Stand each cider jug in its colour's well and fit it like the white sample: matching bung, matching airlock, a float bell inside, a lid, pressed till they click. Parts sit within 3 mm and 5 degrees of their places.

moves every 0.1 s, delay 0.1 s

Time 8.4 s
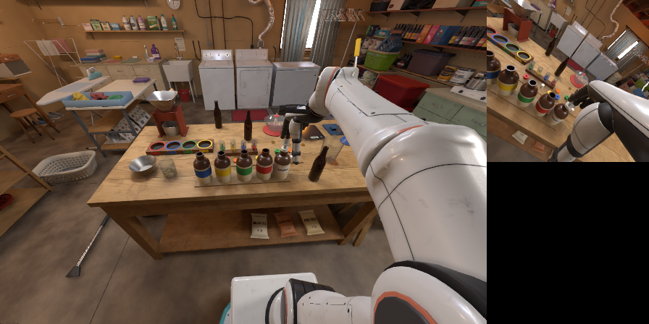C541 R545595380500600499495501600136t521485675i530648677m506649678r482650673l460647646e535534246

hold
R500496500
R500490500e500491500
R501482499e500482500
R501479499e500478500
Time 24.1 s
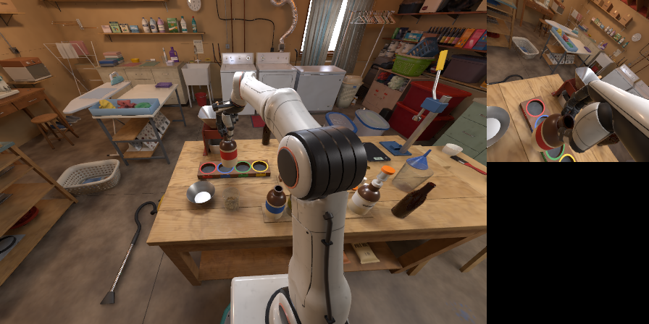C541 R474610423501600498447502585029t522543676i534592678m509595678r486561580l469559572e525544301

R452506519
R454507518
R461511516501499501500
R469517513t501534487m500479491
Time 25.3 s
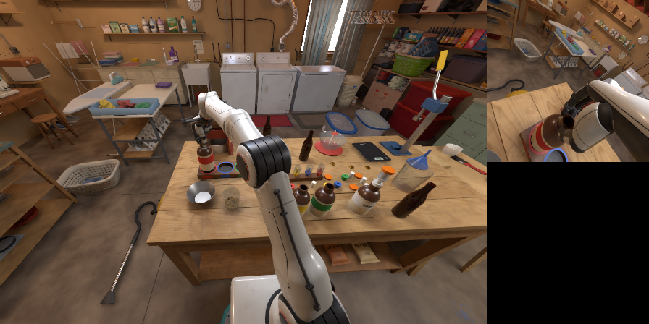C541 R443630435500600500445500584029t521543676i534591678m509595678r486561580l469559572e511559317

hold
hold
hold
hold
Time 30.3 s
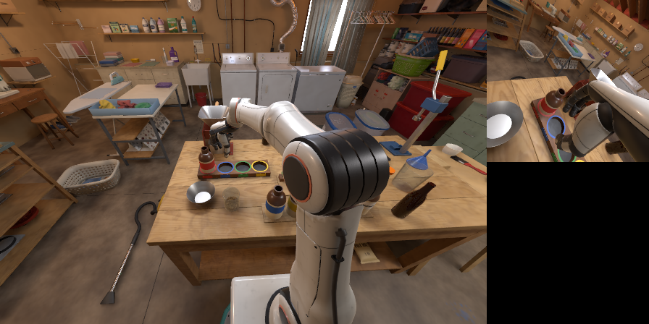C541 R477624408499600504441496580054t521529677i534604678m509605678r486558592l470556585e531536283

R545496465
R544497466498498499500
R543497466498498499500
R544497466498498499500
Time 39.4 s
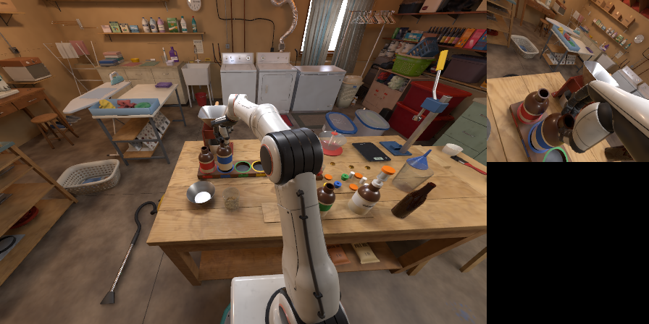C541 R471633436501600501445499584029t521542676i534592677m509594678r486560579l469559572e523551312

R502509499
R502510499
R501510499
R501508499
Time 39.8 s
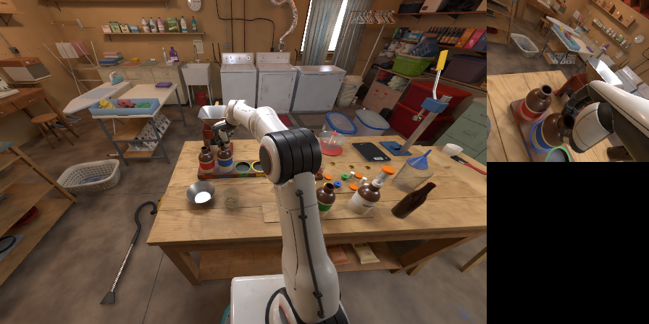C541 R471638436501600501445499584029t521542676i534592677m509594678r486560579l469559572e522552313

R501506498
R501503499
R501500499
hold
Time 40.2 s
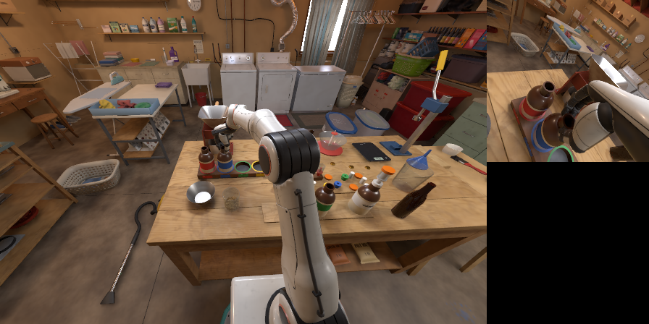C541 R471642436501600501445499584029t521542676i534592677m509594678r486560579l469559572e522552313

hold
R501499499
R501501499
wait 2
R502501498t501526491i498487496m500485494
R502500498t500509498i499496499m500495498
R501499498t500499500i500501500m500501500
R501497498t500499500i500501500m500501500
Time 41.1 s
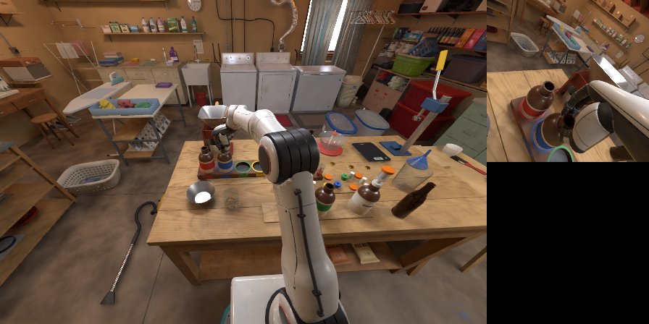C541 R471642436501600502445499584031t521542676i534593678m509596678r486560579l469559572e522552313

R501496498t500498500i500501500m500501500
R501492499t500498500i500501500m500501500
R502481499t500493500i500505500m500504500r500499502l500499502
R504471497t500489500i500512500m500509499r500496504
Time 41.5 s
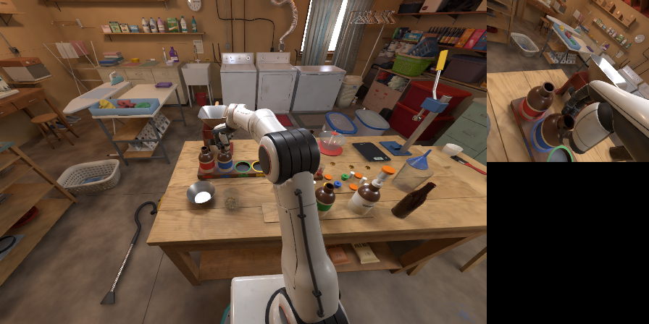C541 R471638436501600501445499584038t521538676i534596678m509599678r486560580l469559572e522552313

R513469489i500509500r500498509l501497507
R523474482t501495501i500503500m500503500r500499506l501498505
R533482474r500500504l502497505
R540490469r500500503l501498504
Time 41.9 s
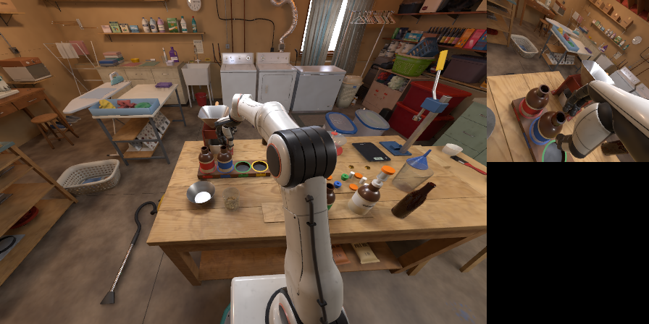C541 R480628429500600502445498584055t521529677i534604678m509605678r486557588l470556579e527545304

R544494466
R545496465499499500500r500500503l500500502
R544497466r500500503l500501502
R544497466r500500503
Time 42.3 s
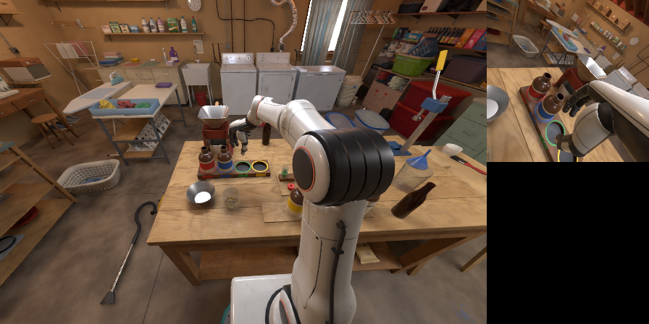C541 R498626415500600503445497583054t521529677i534604678m509605678r486557592l470555583e534537288

R544497466l500501502
R544497465
R544497466497499499500
R544497465
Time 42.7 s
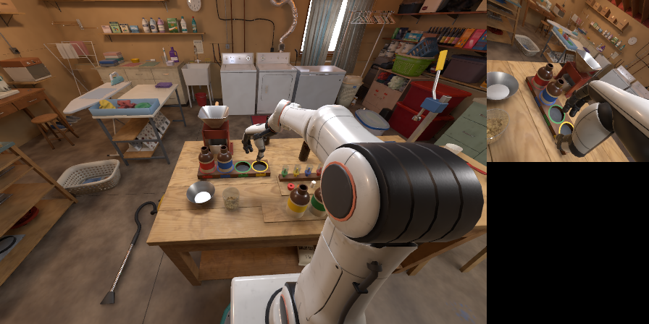C541 R517624401500600502444498583054t521529677i534604678m509605678r486557593l470556585e538534274

R543497466
R544497466
R544497466
R544497466
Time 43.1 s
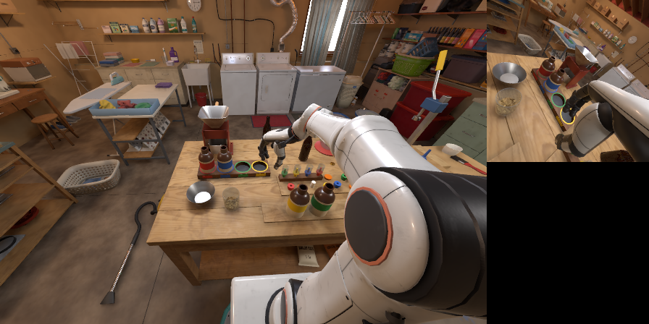C541 R536623387499600502444498583054t521529677i534604678m509605678r486557594l470556585e538533263

R544497466498499499500
R544497466
R544498467
R542501468
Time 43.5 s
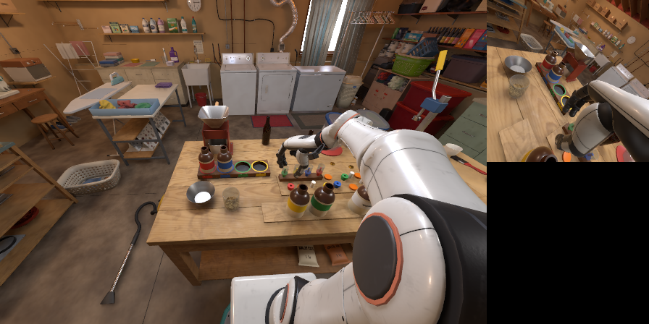C541 R554621372499600502443498582054t521529677i534604678m509605678r486557594l470556585e535533256

R535510473
R526517481
R514518490
R505515496
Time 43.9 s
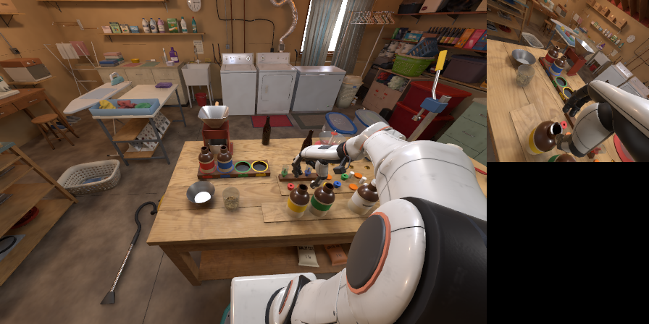C541 R565627364499600501443498582054t521529677i534604678m509605678r486557594l470556585e534533256

R501509499i500501500
R500505500
hold
hold
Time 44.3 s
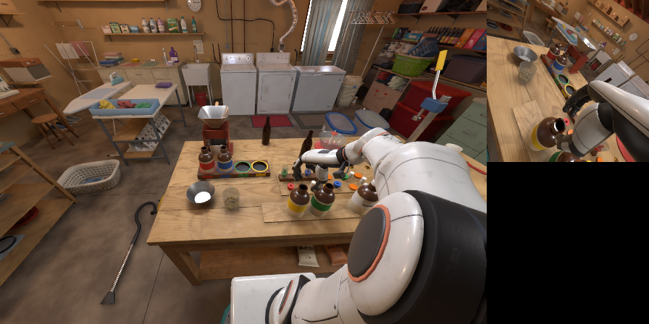C541 R565630364500600500443500582055t521529677i534604678m509605678r486557594l470556585e535533257

hold
hold
hold
R499500500
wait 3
R499508500
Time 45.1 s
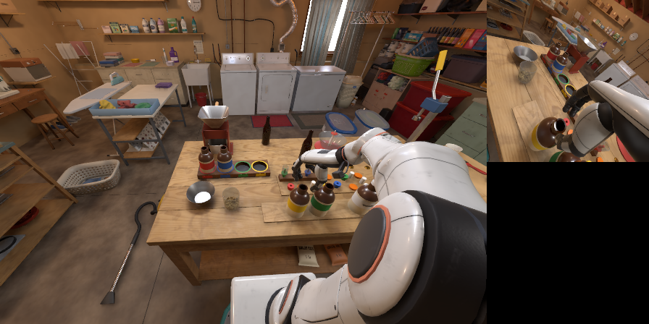C541 R565630364500600500443500582055t521529677i534604678m509605678r486557594l470556585e535533257

R499517500
R499520500
R500518499
R500515499500500500500
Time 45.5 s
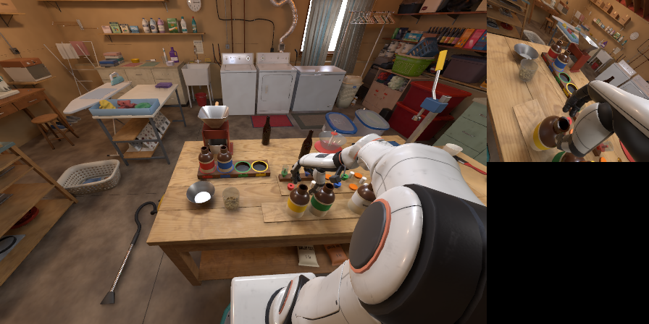C541 R565636364500600500443500582055t521529677i534604678m509605678r486557594l470556585e536533259

R500511500t500503500i500498500m500497500
R500506500t500509500i500492500m500492500
R500503499t500512500i500489500m500488500
Rt500512500i500489500m500488500
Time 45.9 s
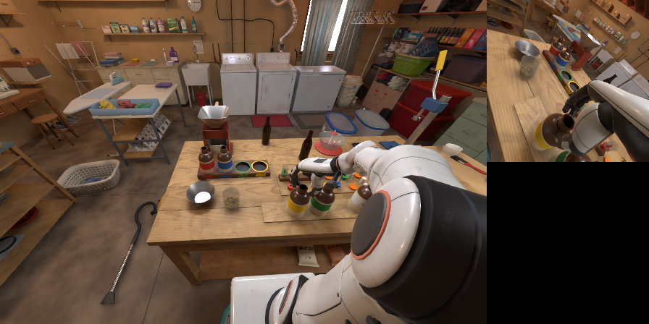C541 R565641364500600500443500582043t522535677i534599678m509599678r486557594l470556585e537533261

Rt500502500i500497500m500498500
Rt501508497i499498499m500496497r500500499l501500499
Rt502524492i498492497m500490495r500500496l501500496
Rt504537486i497484495m499482492
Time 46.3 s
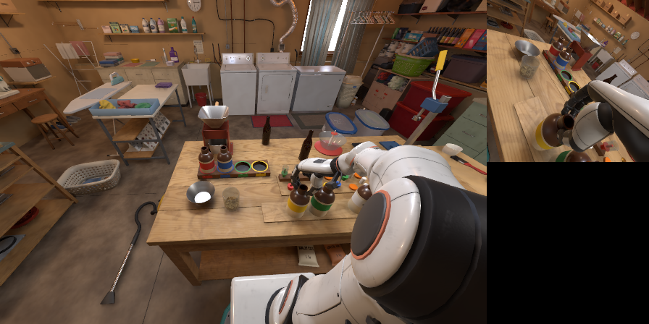C541 R565641364500600500443500582032t522541676i534594678m509595678r486557593l470556584e537533261

R500499500t503532488i498485495m499483493r500500496l501501496
Rt502526492i498487497m500484495r500500496l501501496
Rt501524493i498488497m500485495r500500496
Rr499501496l500501497
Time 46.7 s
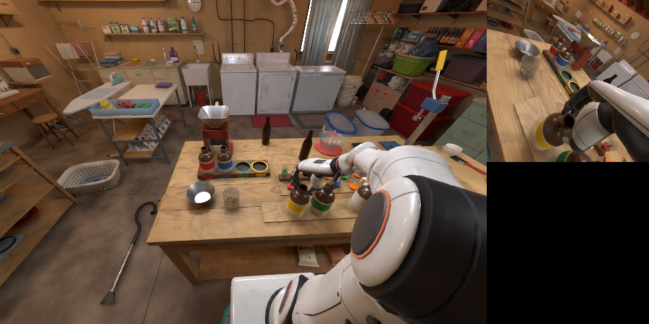C541 R565641364500600500443500582030t522542676i534593677m508594678r486557587l470557578e537533261

Rt501525492r499501496l500501497
R501499500
Rm500486495r500501496l500501497
hold
